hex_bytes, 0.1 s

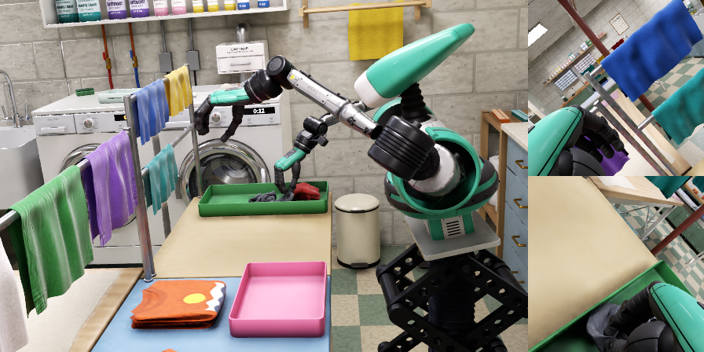R 33 613 1843, -1 100 -2, -95 -2 -31, 0, tips 15 42 125, 21 55 125, 4 52 126, -13 47 122, -27 50 110. L -135 304 1381, -40 91 12, 87 42 -25, 32, tips 15 -23 124, 21 -70 125, 4 -71 126, -12 -71 122, -27 -74 109. Base. Camera 675, -2 29 96, 100 8 0

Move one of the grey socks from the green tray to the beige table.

7E383976C7D57F381CFFF800800800800800800800800800800800800800800800800800800800800800A8A800800800800800800800800800800800800800800800800800800
